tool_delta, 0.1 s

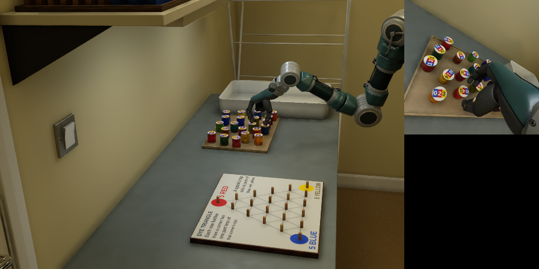R 195 626 1717, -4 100 3, -83 -5 56, 39, tips 15 20 124, 24 74 125, 6 74 125, -10 40 66, -21 39 60. Base. Camera 708, -1 37 93, 100 4 0

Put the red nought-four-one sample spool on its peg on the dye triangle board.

R502506500500499519499t500500500m500499500r500501500l500500500 B500500500
